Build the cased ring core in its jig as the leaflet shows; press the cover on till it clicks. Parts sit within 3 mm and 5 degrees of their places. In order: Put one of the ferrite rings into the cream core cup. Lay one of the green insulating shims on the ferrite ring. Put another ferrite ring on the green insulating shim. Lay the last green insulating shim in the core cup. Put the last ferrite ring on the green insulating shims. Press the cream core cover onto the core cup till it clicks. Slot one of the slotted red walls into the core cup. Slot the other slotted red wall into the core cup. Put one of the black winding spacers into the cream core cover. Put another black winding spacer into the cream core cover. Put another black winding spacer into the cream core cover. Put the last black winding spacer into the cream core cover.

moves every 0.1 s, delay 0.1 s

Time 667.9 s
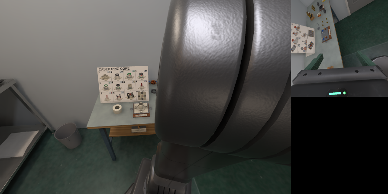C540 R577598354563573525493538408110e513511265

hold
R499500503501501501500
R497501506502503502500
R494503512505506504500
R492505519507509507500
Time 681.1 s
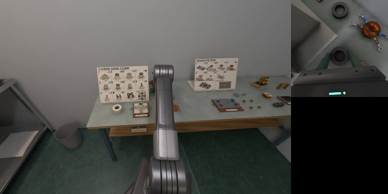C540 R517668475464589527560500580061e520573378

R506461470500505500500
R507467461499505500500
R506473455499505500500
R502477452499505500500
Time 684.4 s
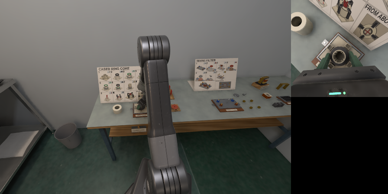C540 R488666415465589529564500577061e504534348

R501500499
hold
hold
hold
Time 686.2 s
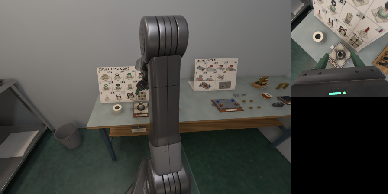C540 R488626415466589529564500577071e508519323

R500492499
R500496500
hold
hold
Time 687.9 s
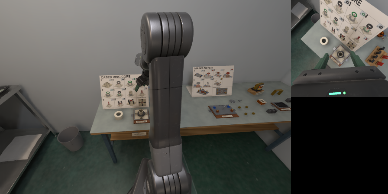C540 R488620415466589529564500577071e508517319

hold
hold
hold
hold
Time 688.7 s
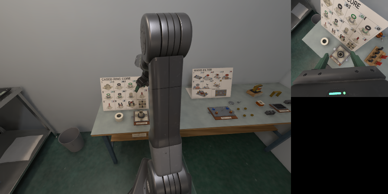C540 R487622415465589529564500577071e508518320

B496518496
B495525495
B494531493
B493536491
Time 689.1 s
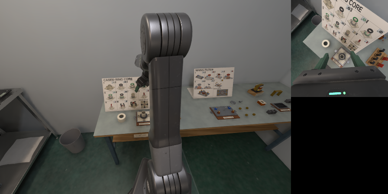C540 R487622415465589529564500577071e509518320

B491542490
B490547489
B490552488
B489556487
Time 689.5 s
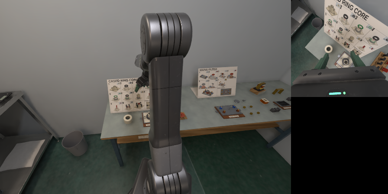C540 R488622415465589529564500577071e511518320

B488560486
B488563486
B487566485
B486569484
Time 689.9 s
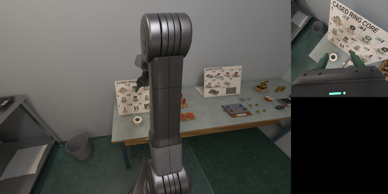C540 R488622415465589529564500577071e511518320

B486571483
B486572483
B486572484
B486572484
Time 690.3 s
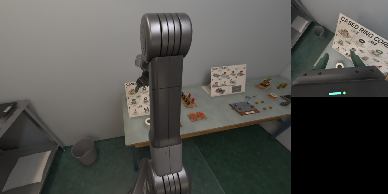C540 R488622415465589529564500577071e512517320

B486572483
B487571483
B487569484
B487567485
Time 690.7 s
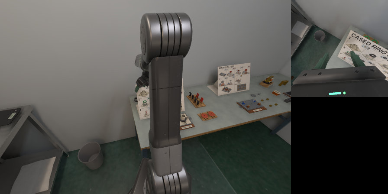C540 R488622415466589529564500577071e512518320

B487564485
B488561486
B489557487
B490553488
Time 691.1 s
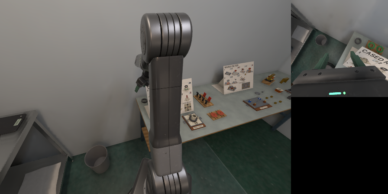C540 R488622415466589529564500577071e511518320

B490548489
B491543490
B492537491
B494532493
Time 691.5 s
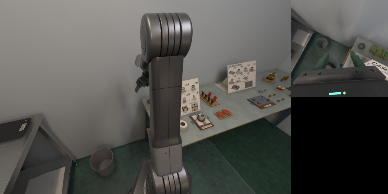C540 R488622415466589529564500577071e511517320

B495526494
B496520495
B497513497
B499506499
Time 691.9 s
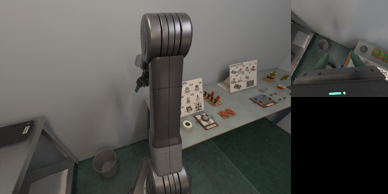C540 R488622415466589529564500577071e510517320

B501505495
B506513484
B512525469
B519537454
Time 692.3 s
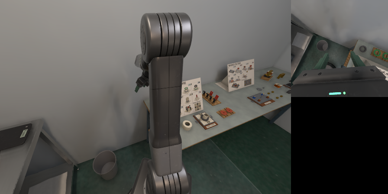C540 R487621416465589529564500577071e508517320

B523547443
B526553435
B528555431
B528554432
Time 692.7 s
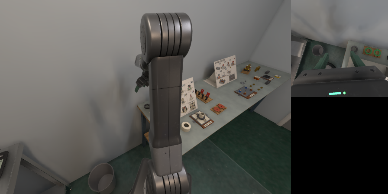C540 R488622415466589529564500577071e510517318

B526550437
B522543445
B517534457
B511523472
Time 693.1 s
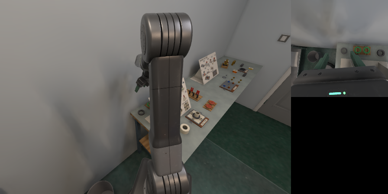C540 R488622415466589529564500577071e510517318

B505510487
hold
hold
hold
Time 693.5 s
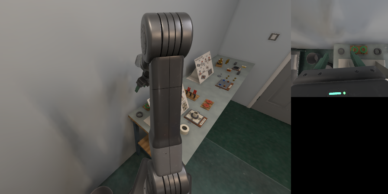C540 R488622415465589529564500577071e508517320

hold
hold
hold
hold
R503500505
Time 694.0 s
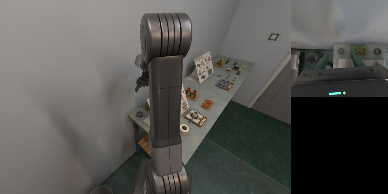C540 R488622415466589529564500577071e508518320

R507503514500499500500
R513508525500498500500
R517513533500497499500
R518521537499495499500
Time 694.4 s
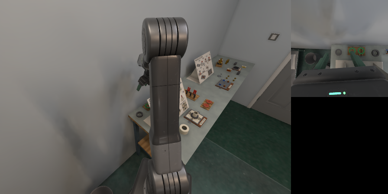C540 R491624423465589528563500578071e509520326

R517529536499493499500
R515536530499491498500
R513541524499490498500
R510545518499488498500
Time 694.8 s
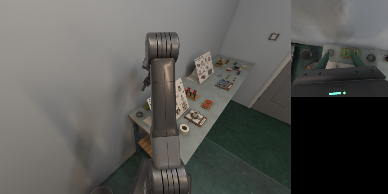C540 R498638438464591522553500585071e510531345

R508548513499487498500
R506550509500486498500
R505550506500485498500
R503550503500484499500
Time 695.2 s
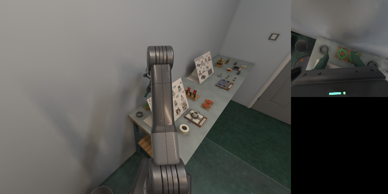C540 R501659443464592513535500594071e512546360

R502549501500483500500
R502544500500484501500
R501536500501486501500
R501525499501490501500
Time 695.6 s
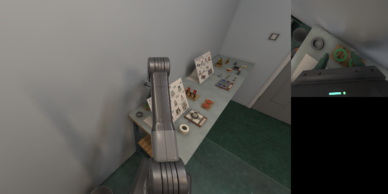C540 R502680444461592504511501599071e513561372

R501515499501494501500
R501507499500497500500
R500501499500499500500
R500499499
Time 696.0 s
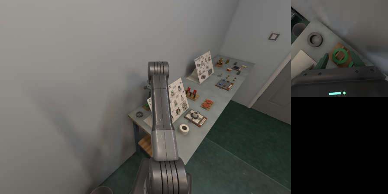C540 R502686444461592501503500600071e513568376

hold
R501500499
R501506499
R501513499
R501514499
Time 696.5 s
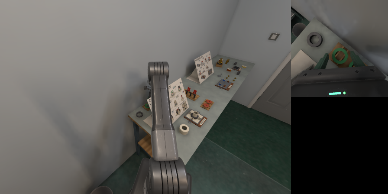C540 R502688444460592501503500600071e513570377

R500511499
R500507498
R500504499
hold
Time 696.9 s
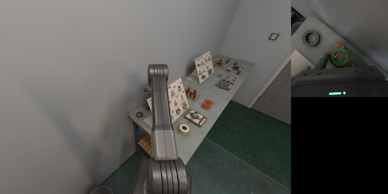C540 R502692444460592501503500600071e513573378

hold
R501499499500500500478
hold
hold
hold
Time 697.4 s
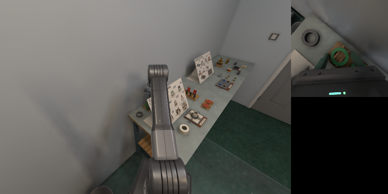C540 R502693445460592501503500600069e513573378

hold
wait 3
R500491498
R500481498500499499500
R500467499500497498500
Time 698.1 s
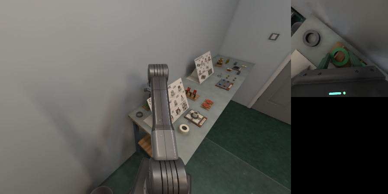C540 R502691444461592501503500600061e513572378

R500457499500496498500
R501449499500497498500
R501446499500498498500
R501445499
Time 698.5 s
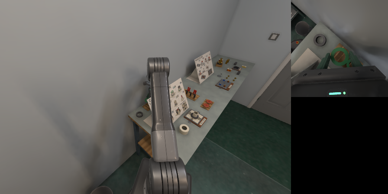C540 R502672444463593499498500600061e512562372

R501445499500501500500
R502445498500503500500
R503445498500505500500
R505445497500506501500
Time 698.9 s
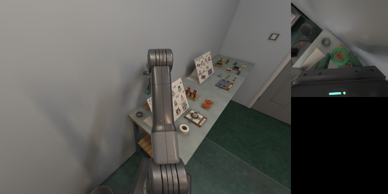C540 R503649444464593500501500600061e512550364

R508446496500507502500
R513447494500508502500
R518449491500509502500
R526455488500510502500
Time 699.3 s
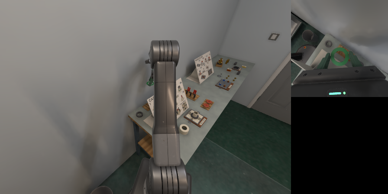C540 R507626443463593505512500599061e515539354

R534462485500511502500
R542474483500512501500
R547485481500513501500
R549499482500513501500
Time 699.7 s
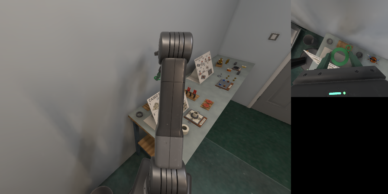C540 R522612437462592511529500596061e521531344

R549509483501514501500
R547519485501514501500
R545526486500515500500
R543531488500515500500
